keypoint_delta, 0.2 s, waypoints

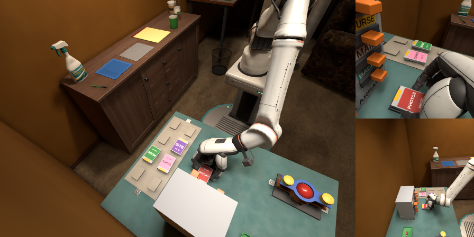R 63 701 265, -24 90 -37, -86 -1 51, 32, tips 21 31 176, 21 105 178, 9 64 89, -14 61 79, -32 60 72. Base. Camera 719, -5 78 62, 100 7 0

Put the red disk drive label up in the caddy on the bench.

R500500500504500498496500502t500496500i500503500m500500500r500500500l501500500 B500500500
